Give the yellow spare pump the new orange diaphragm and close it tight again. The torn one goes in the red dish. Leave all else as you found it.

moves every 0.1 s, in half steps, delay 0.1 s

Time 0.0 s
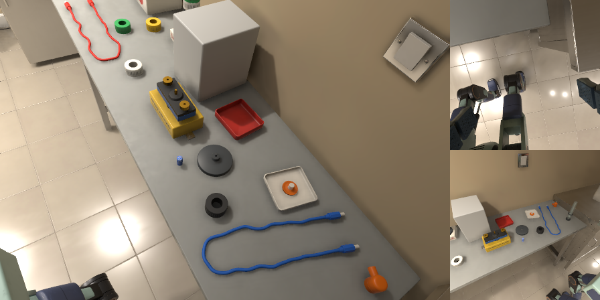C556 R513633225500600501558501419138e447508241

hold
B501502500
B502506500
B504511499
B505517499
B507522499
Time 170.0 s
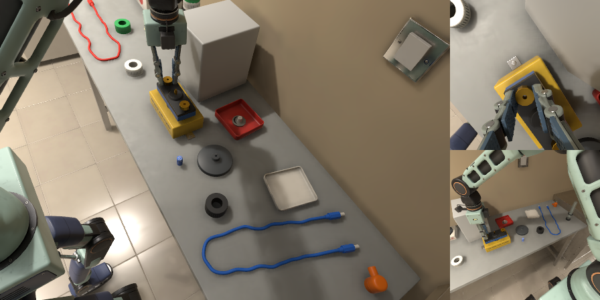C556 R478643407500600500597500524026e465532330

R502500501500610500500
R502500501500610500500e474492512
R503500499500612500500
R503500499500612500500
R503500499501610498500
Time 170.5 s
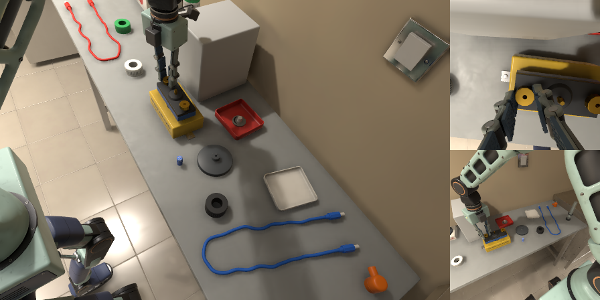C556 R477643407500600500568500426026e457529334

R503500499501612498500
R503500499501610498500
R503500499501612498500
R503500497501610498500e479496509
R503500497501612498500
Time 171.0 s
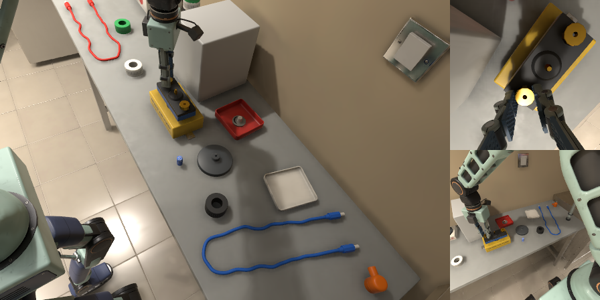C556 R477643407500600500480500402026e450528337

R503498497501614498500
R503498497501612498500
R503498497501612498500
R503498497501604498500
R503498497501568498500
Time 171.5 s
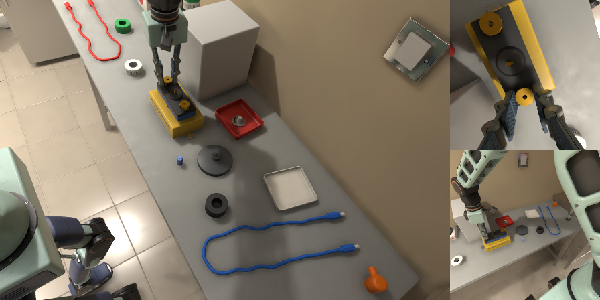C556 R477643407499600500405499469026e444527341

hold
R503498499498506499500
hold
hold
R503498499500500500510
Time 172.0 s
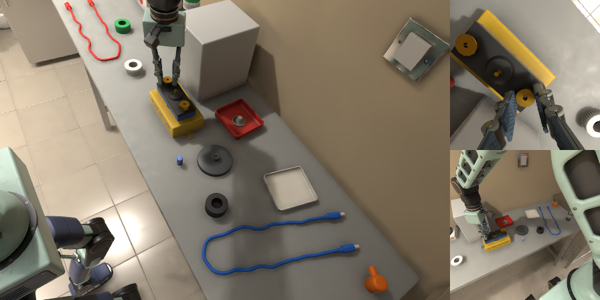C556 R478643407500600500400500498027e441527342

R503498499500500500509
hold
hold
R497502501500494500500
R497502501500456500500
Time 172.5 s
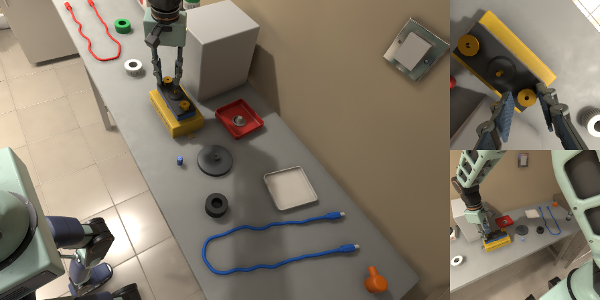C556 R478643406500600500400500498036e441527342

R500500500500416500500
R503498499500400500500
R500498500500404500464
R498500499500440500500
R500500500500478500500
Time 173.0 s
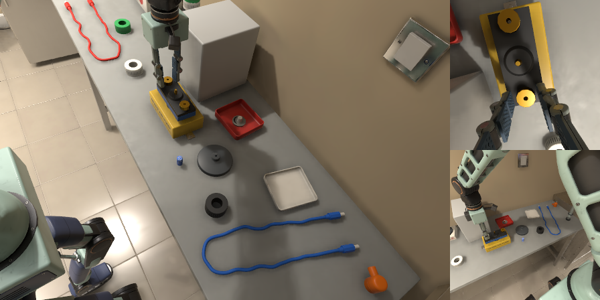C556 R478643407500600500428500431034e446527339

R500500500
hold
hold
R500500500500506500500
R500500500500534500500
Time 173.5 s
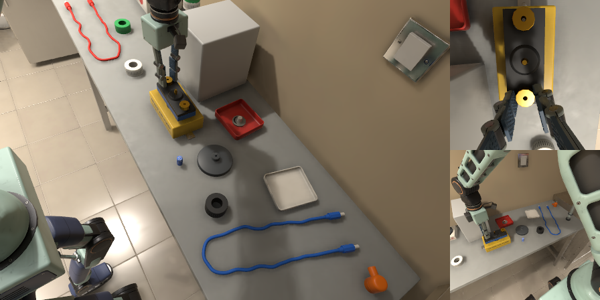C556 R478643407500600500431500428027e446527339

R500500500500568500500
R500500500500580500500e488500508
R500500500500576500500
R502500501500548500500
hold
